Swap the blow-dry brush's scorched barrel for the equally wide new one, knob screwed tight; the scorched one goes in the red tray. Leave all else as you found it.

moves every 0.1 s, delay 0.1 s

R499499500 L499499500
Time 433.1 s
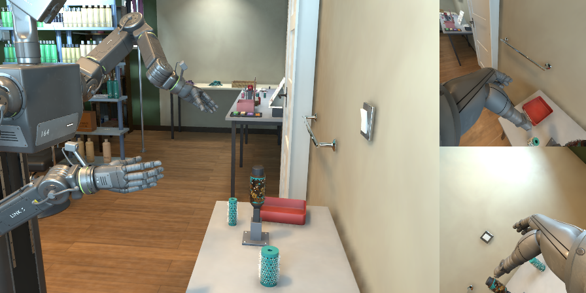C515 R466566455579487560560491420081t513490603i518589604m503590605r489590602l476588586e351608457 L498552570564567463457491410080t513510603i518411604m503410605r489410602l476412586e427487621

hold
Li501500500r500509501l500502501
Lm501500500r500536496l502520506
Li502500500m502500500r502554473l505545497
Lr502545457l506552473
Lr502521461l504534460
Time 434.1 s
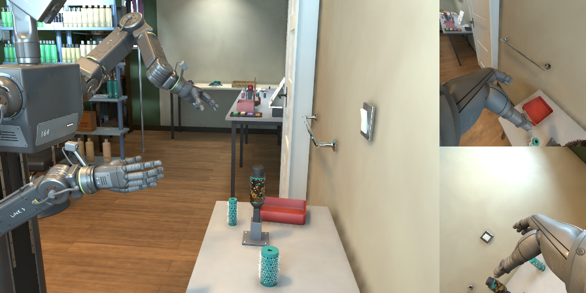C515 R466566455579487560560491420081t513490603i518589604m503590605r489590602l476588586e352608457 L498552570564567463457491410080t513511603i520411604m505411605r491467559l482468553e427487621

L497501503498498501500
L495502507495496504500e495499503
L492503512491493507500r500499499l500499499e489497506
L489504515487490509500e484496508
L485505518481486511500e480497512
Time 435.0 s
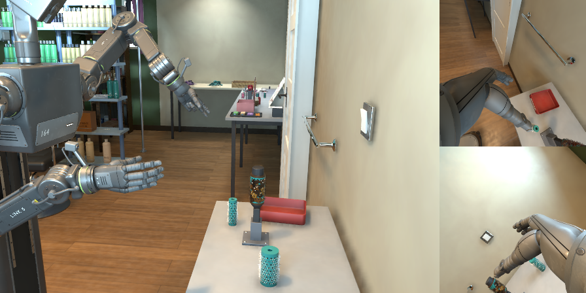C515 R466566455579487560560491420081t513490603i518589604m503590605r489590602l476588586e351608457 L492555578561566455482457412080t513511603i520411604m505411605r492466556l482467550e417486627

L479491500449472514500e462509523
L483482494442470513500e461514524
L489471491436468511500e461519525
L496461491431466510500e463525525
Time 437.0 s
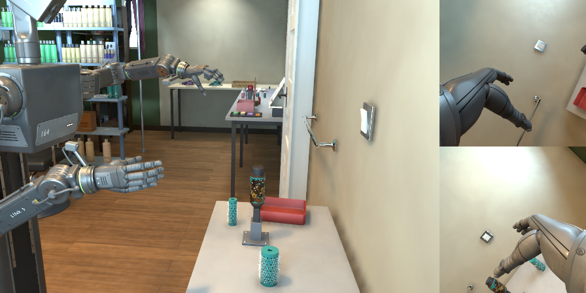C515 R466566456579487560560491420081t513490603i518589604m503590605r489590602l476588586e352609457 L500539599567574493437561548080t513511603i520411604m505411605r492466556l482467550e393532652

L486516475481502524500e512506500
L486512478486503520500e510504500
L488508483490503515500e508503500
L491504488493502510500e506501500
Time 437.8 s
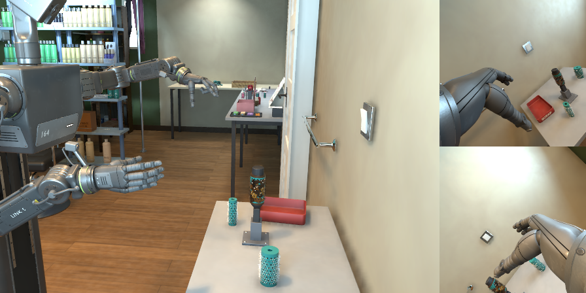C515 R466566455579487560560491420081t513490603i518589604m503590605r489590602l476588586e352609457 L493548588532588466417544534080t513511603i520411604m505411605r492466556l482467550e399535652

hold
hold
L497498499
hold
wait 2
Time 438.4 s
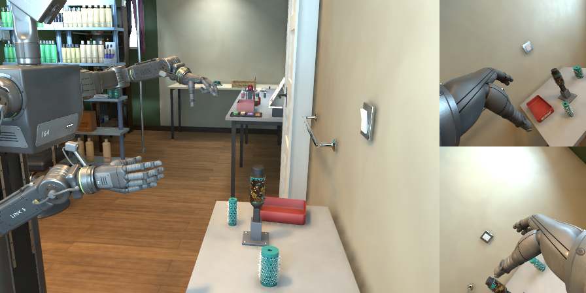C515 R466566455579487560560491420081t513490603i518589604m503590605r489590602l476588586e352609457 L493548588532588466417544534080t513511603i520411604m505411605r492466556l482467550e399534652

hold
B504500500
B514499501
B528499502
B540499503
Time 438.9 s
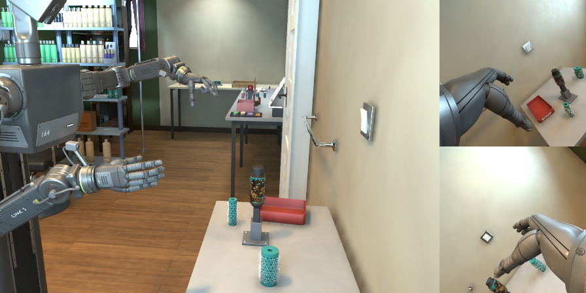C515 R467565455579487560560491420081t513490603i518589604m503590605r489590602l476588586e354609456 L493547588533588466417544534080t513511603i520411604m505411605r492466556l482467550e401534651

B549498504
B554498504
B556498504
B554498504
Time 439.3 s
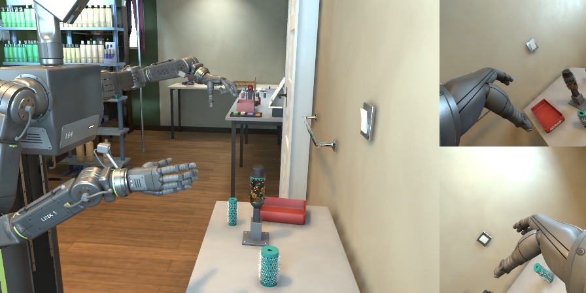C515 R485566452578487561560491421081t513490603i518589604m503590605r489590602l476588586e374609452 L510548584533588466416544533080t513511603i520411604m505411605r492466556l482467550e418534647

B549498504
B540499503
B529499502
B517499502
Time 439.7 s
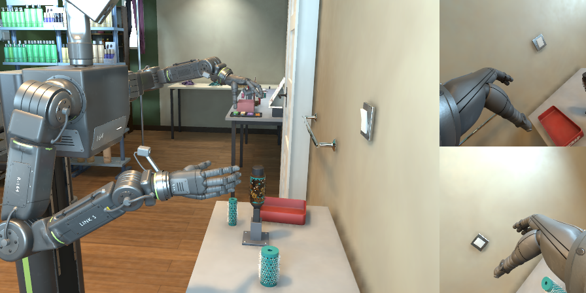C515 R510566447577487562561492422081t513490603i518589604m503590605r489590602l476588586e394609447 L533548580533588467416543532080t513511603i520411604m505411605r492466556l482467550e437535643

hold
hold
hold
hold
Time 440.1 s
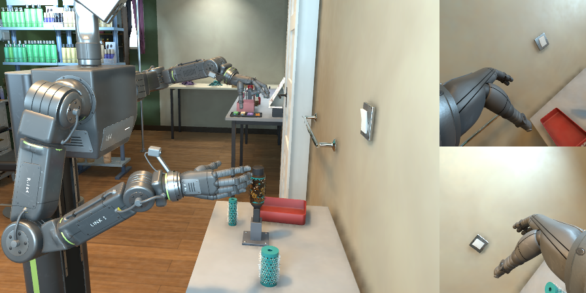C515 R513566447577487562562491422081t513490603i518589604m503590605r489590602l476588586e398609446 L536548580533588467416544532080t513511603i520411604m505411605r492466556l482467550e440535642

hold
hold
hold
hold
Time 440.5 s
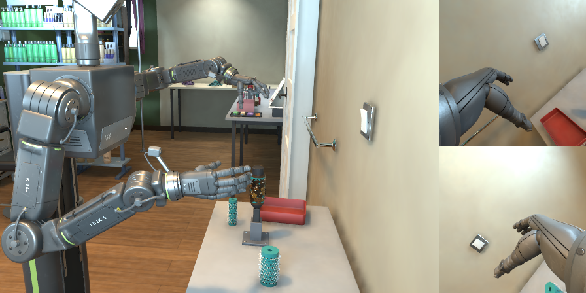C515 R513566447577487562562491422081t513490603i518589604m503590605r489590602l476588586e399609446 L537548580533588467416543532080t513511603i520411604m505411605r492466556l482467550e441534642

hold
Rr500499500
Ri501500500r500485501l500495502
Ri502500500m501500500r501459492l502472506
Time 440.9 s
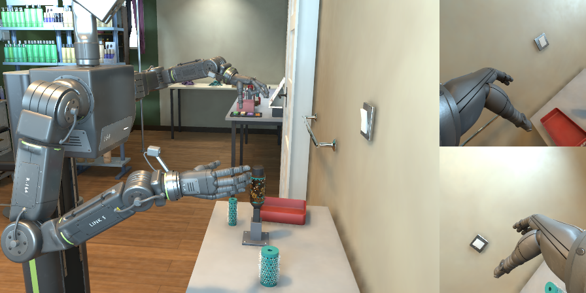C515 R513566447577487562562491422081t513490603i518589604m503590605r489590602l476588586e399609446 L536548580533588467416544532080t513511603i520411604m505411605r492466556l482467550e441534642

Rm502500500r502447467l506450491
Rr502462457l506452467
Rr501484466l502473462
hold
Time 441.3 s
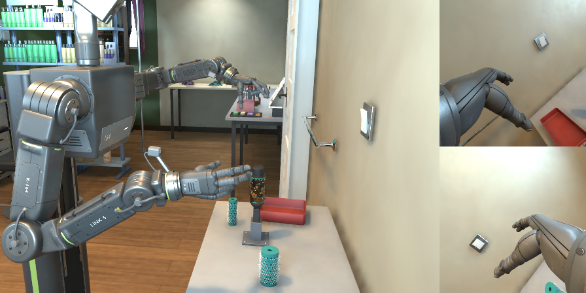C515 R513566447577487562562491422081t513490603i520589604m505590605r491535574l481538578e399609446 L536548580533588467416544532080t513511603i520411604m505411605r492466556l482467550e441534642

Rr500499494l501500491
Rr500500495l501500496
R500499501500499500500r500500498l501500498
R504496507500497499500r500500499
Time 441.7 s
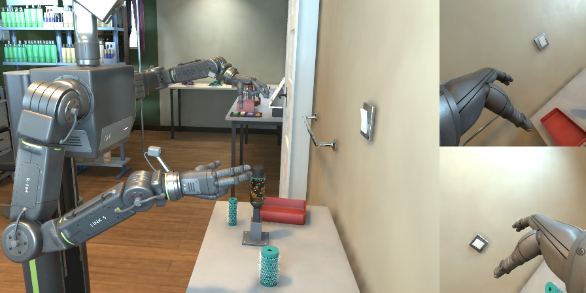C515 R513566447577487562562491422081t513489603i520589604m505590605r491533557l482532552e399609446 L537548580533588467416544532080t513511603i520411604m505411605r492466556l482467550e441534642

R509492517500494498500r500501499l500500499
R515487530500490496500
R521480543500486495500e536502497
R524474557498481494500e546501496
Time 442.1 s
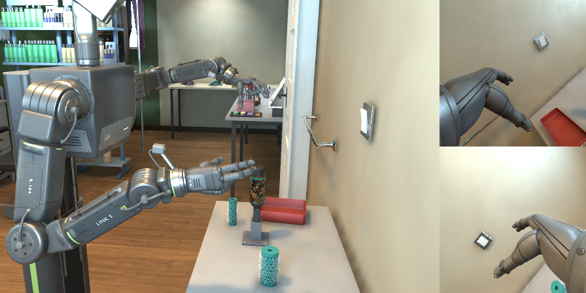C515 R516564452573486567566490425081t513489603i520589604m505590605r491534556l482532550e403609445 L536548580533588467416544532080t513511603i520411604m505411605r492466556l482467550e441534642

R524469570496477493500e556498495
R521465583493473492500e563492492
R515462593489470492500e570485490
R507462602485467491500e575477488
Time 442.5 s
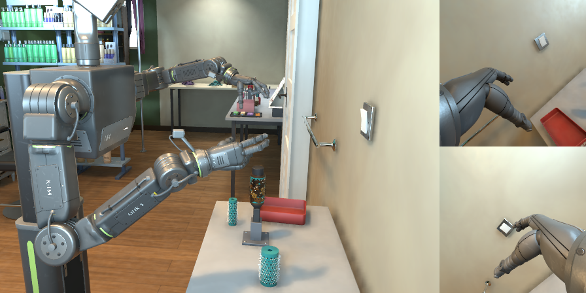C515 R524555475554483583581482444081t513489603i520589604m505590605r491534555l482532550e420609444 L537548580533588467416544532080t513511603i520411604m505411605r492466556l482467550e441535642

R497467607480466490500
R487475608474465489500
R479487604469466488500e578449486
R474501595464468487500e575439486
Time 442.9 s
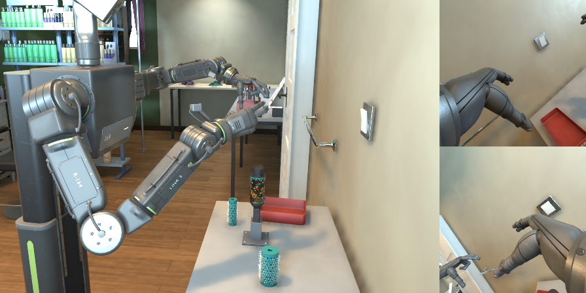C515 R524544511518498598592465483081t513489603i520589604m505590605r491534555l482532550e446600441 L537548580533588467416544532080t513511603i520411604m505411605r492466556l482467550e441534642

R473516581461471487500e568431487
R476530562458475487500e561424489
R484540542456480487500e552419490
R495547520454484487500e543416492
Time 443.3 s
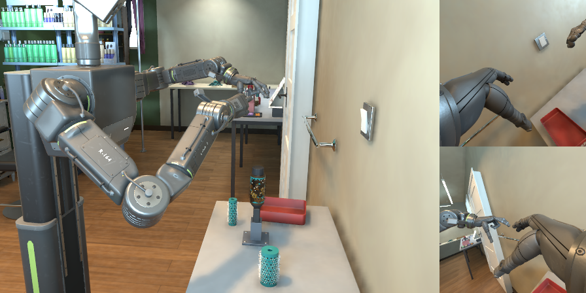C515 R515548541487540591584456532081t513489603i520589604m505590605r491534555l482532550e469580437 L537548580533588467416544532080t513511603i520411604m505411605r492466556l482467550e441534642

R507547500455489488500e533415494
R518544482456493489500e524416496
R526535467459497489500e515419496
R532526456463500490500e509427497
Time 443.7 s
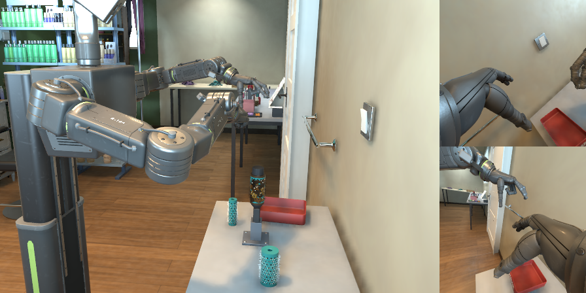C515 R516566543483581557571470564081t513489603i520589604m505590605r491534555l482532550e481552434 L537548580533588467416544532080t513511603i520411604m505411605r492466556l482467550e441534642

R534516450467502491500e502433499
R533507449471504492500e498442500
R530500452476504493500e496452501
R525495458481505494500e495460502
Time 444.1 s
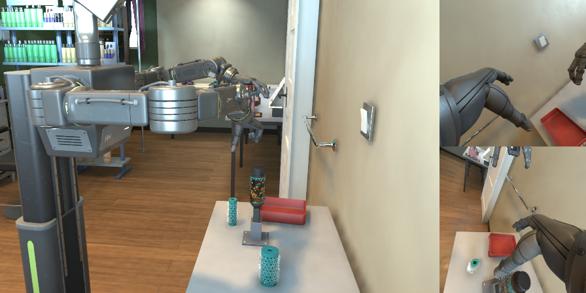C515 R526574529492597524569488571081t513489603i520589604m505590605r491534555l482532550e483529433 L536548580533588467416544532080t513511603i520411604m505411605r492466556l482467550e441535642

R519494467486504495500e495470501
R512495477490503497500e496479502
R505496487
R501498494
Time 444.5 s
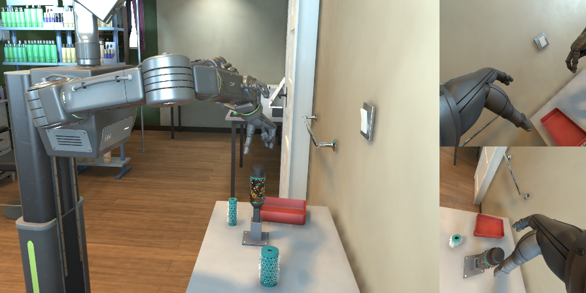C515 R536573514499600502573499569081t513489603i520589604m505590605r491534555l482532550e481518433 L536548580533588467416544532080t513511603i520411604m505411605r492466556l482467550e441534642

hold
R499499499500500499500
hold
hold
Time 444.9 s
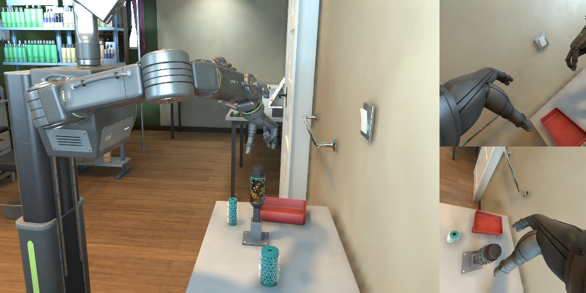C515 R536572513499600500573501568081t513489603i520589604m505590605r491534555l482532550e481517433 L536548580533588467416544532080t513511603i520411604m505411605r492466556l482467550e441535642

R498502499500503500500t500504501i500493501m500496500
R498506499500507500500t500509501i500488501m500491500
R498511500500513500500t500511501i500486501m500488500
R498515500500517500500t500513500i500488500m500488500
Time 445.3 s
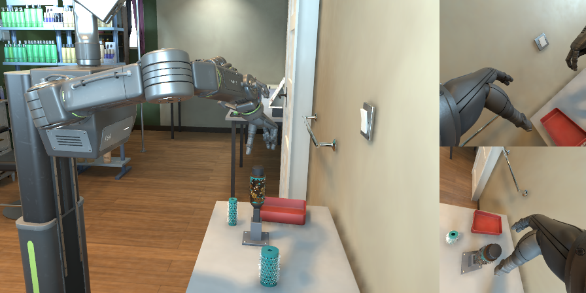C515 R536573513500600500575500566078t513493604i520582605m505586605r491534555l482532550e481516433 L536548580533588467416544532080t513511603i520411604m505411605r492466556l482467550e441535642

R498517500500520500500t500512500i500491500m500488500
R498519499500522500500t500505500i500496500m500495500
R498519499500523499500t500506500i500497500m500495500
R498520499500523499500t500505500m500498500l500501500e506504515
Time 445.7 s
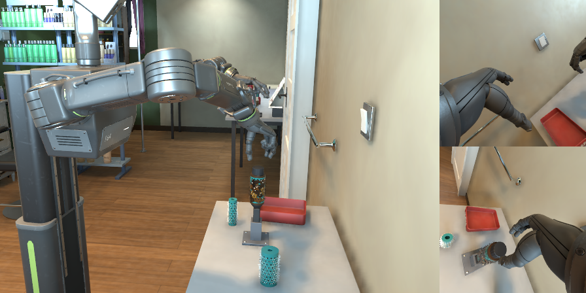C515 R536579513499600500587501548051t513507604i520570606m505572605r491534555l482532550e482516436 L536548580533588467416544532080t513511603i520411604m505411605r492466556l482467550e441535642

R498519500500522499500t501519498i500491499m500492499r500500498l500501499e506505515
R498518500500520500500t500502500i500498500m500498500r500499500l500501500e506506515
R498514500500516500500t500497500i500501500e505506513
R498510499500511500500t499491500r500500501
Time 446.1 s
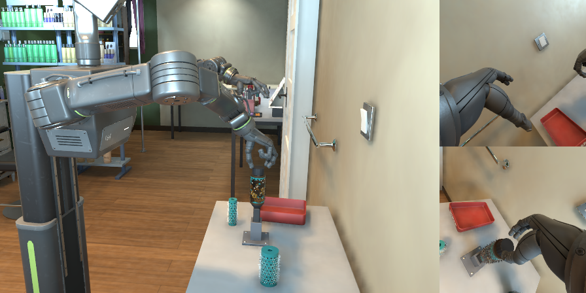C515 R536585513500600500597500524034t513519604i520564605m505566605r491534555l482533550e484518440 L536548580533588467416544532080t513511603i520411604m505411605r492466556l482467550e441534642

R498505499500506500500t500495500
R499502499500503500500t500498500i500501500
hold
hold
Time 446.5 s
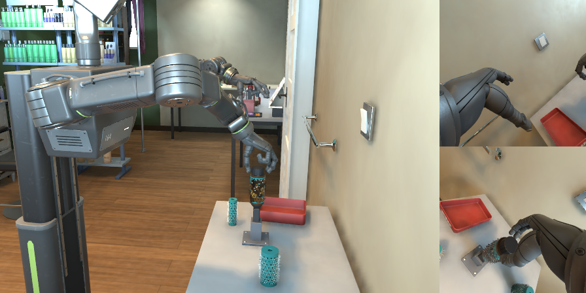C515 R536588513500600500599500514045t513510604i520567605m505568605r491534555l482533550e485519443 L536548580533588467416544532080t513511603i520411604m505411605r492466556l482467550e441535642

hold
Rt500501500
R498499499
R497499498
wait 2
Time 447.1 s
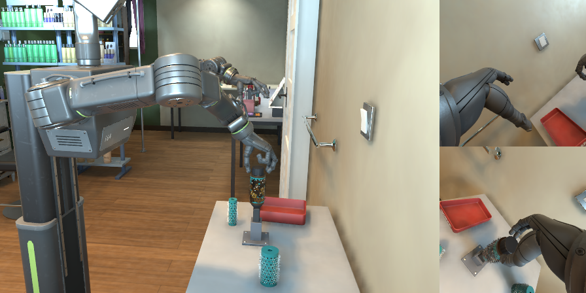C515 R536588513500600500599500514045t513511604i520568605m505568605r491534555l482533550e485519443 L536548580533588467416544532080t513511603i520411604m505411605r492466556l482467550e441535642

hold
Rt500503500i500497500m500497500
Rt500509500i500492500m500492500
Rt500506500i500494500m500493500
Rt500507499i500497499m500497499r500500499
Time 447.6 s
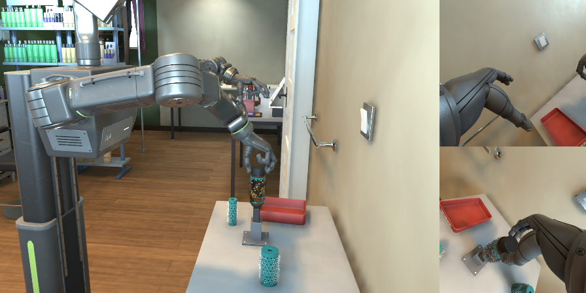C515 R535588513500600500599500514035t513515604i520563605m505563605r491534555l482533550e485519443 L536548580533588467416544532080t513511603i520411604m505411605r492466556l482467550e441535642

Rt500501500i500498500m500498500r501500500
Rt500503500i500495500m500495500
Rt500498500i500496500m500496500
Rt500501500i501500500m500499500r499500500
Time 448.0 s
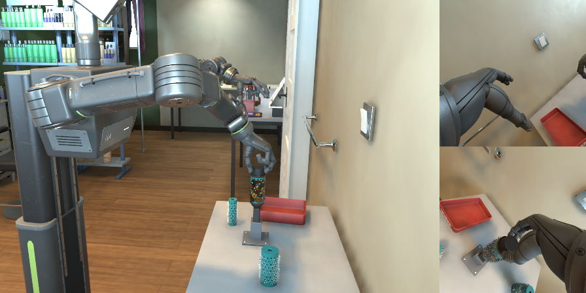C515 R535588513500600500599500514030t513518604i520560605m505561605r492534555l482533550e485519443 L536548580533588467416544532080t513511603i520411604m505411605r492466556l482467550e441535642

Rt501510498i500498499m500498499r499500499l500500499
Rt501519496i499494499m500494498r499500497l500500498
R499499499500496500500t502521494i499491498m500491497l501500498
R499499500500477500500t501519495i499490498l501500498
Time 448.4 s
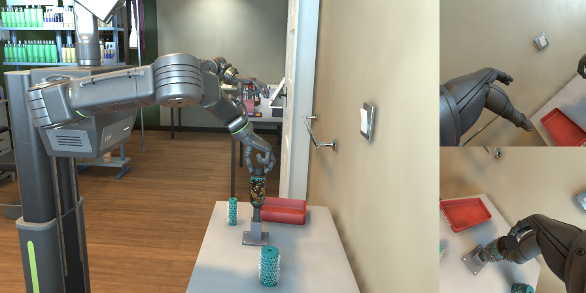C515 R535588513500600500599500514027t513520604i520559605m505560605r491534554l482533549e485519443 L536548580533588467416544532080t513511603i520411604m505411605r492466556l482467550e441535642

R498499500500455500500t501519494i499488497m500489496r500500498l501500498e494503478
R498499499500442500500r500500498
R499499499501439500500t501520494r500500498l500500498
R500499500501439499500r500500498l500500498
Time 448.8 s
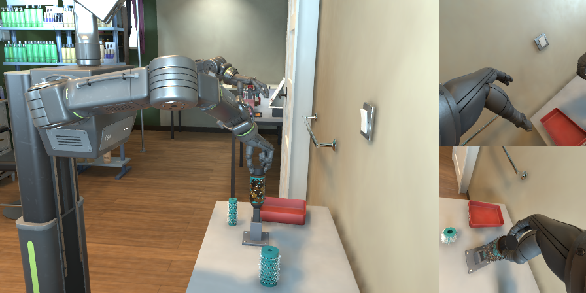C515 R535588513499600498581502559026t513520604i521558605m505559605r491533551l482534547e483520437 L536548580533588467416544532080t513511603i520411604m505411605r492466556l482467550e441535642

R501499500502437500500
R500499500502435500500r500501498l500501498
R498499500502431500500
R497499501503440500500t500511498i499494499m500495499r500500499l500500499
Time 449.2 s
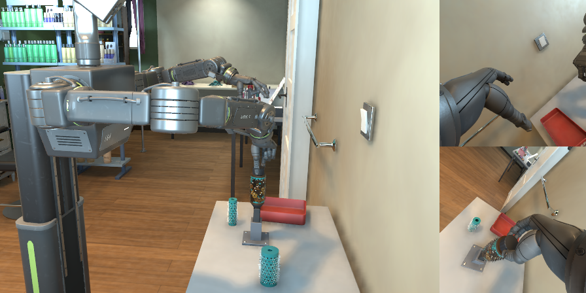C515 R536588513499600498522502598026t513520604i521558605m506559605r492534549l482534544e484532435 L536548580533588467416544532080t513511603i520411604m505411605r492466556l482467550e441535642

R497499501502462500500t500501500i500499500m500499500r500499501l500499501
R497499500501494500500t500499500i500501500m500501500
R498499499499528499500t500499500i500502500m500502500e495490480
R498499498499551499500t500499500i500503500m500502500
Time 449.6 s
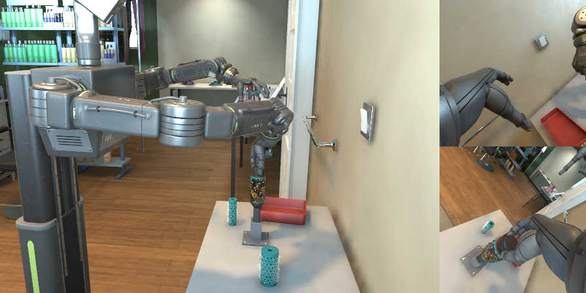C515 R535588514500600500482500598029t513518605i521559605m506559605r492533549l482533545e486540443 L537548580533588467416544532080t513511603i520411604m505411605r492466556l482467550e441535642

R498499498500562499500t500498500i500503500m500503500e490460471
R497499499501563499500m500502500
R497499500502560500500r500500501l500500501
R497499500502558500500e499469508
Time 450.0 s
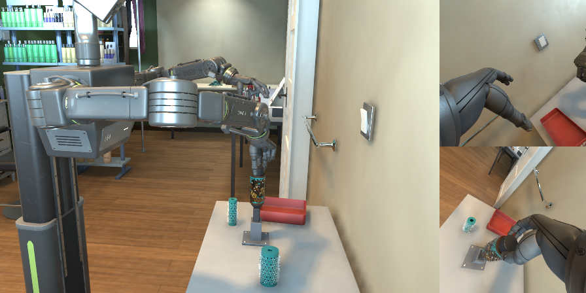C515 R536588513500600498544502590034t513516605i521562605m506562605r492533550l482533545e483529434 L536548580533588467416544532080t513511603i520411604m505411605r492466556l482467550e441535642

R498499500502560500500r500500502
R499498499501566499500r500500503l501500501
R500497500501570498500i499500500l501500501e510495538
R500497500500572498500t500501500i499499500m500499500r500500503l501499504e510488554
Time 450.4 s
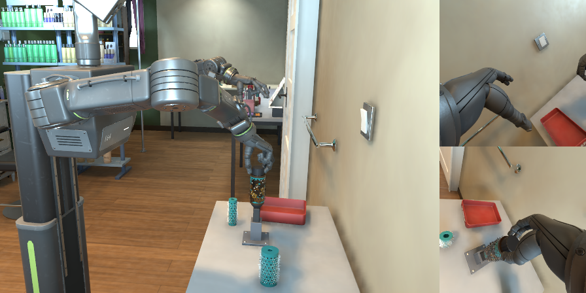C515 R535589513498600499595502531034t513516604i521562605m506562605r492533552l482533546e484521438 L536548580533588467416544532080t513511603i520411604m505411605r492466556l482467550e441535642

R499498501500557498500t500505500i499495500m500495500r500501503e506483550
R499498500
R499498499499499499500t500505500i500495500m500495500
R499499498500466500500i500499499m500498499e496498478
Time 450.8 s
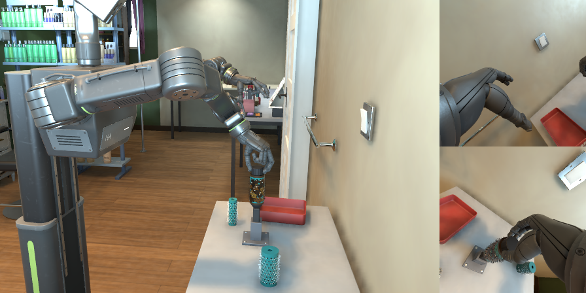C515 R535588514500600500597500474028t513518605i520558605m506560606r492534555l482532550e486517452 L537548580533588467416544532080t513511603i520411604m505411605r492466556l482467550e441534642

R498499497500443501500t501511498i500496499m499494498r500500498l500501499
R497499498500432501500t501519494i499492497m499491496l500500498e491503458
R497499498500432500500t500520494i499491498m500489496r500500497l501500498
R498499499501435499500t499520494i499490498m500488496l501500498
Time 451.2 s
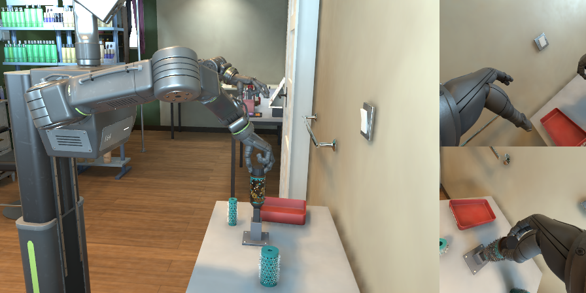C515 R535588513499600499597501525025t515521604i520557605m505559605r492534554l482533549e484516443 L536548580533588467416544532080t513511603i520411604m505411605r492466556l482467550e441535642

R499498499501439499500r500500498l501500498
R500498499502441499500r500500498l500500498
R500498499502441500500r500500498l500500498
R500498498502437501500
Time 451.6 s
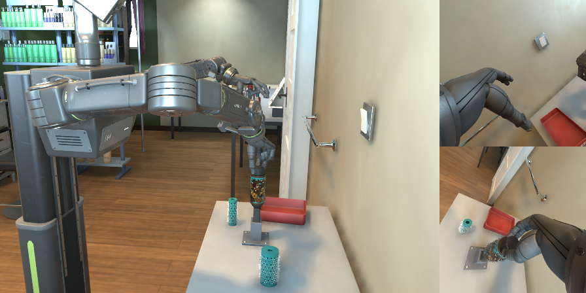C515 R535588513500600498549502587024t514521604i520556605m505559605r492534551l483533546e483523434 L536548580533588467416544532080t513511603i520411604m505411605r492466556l482467550e441535642

R499499499502433501500t499518495i499492498m500489497r500500498l500500499
R498498500503447501500t500508498i499496499m500495499r500500499
Rt500499500i500501500m500501500r500500501l500500501
R498499500501506500500
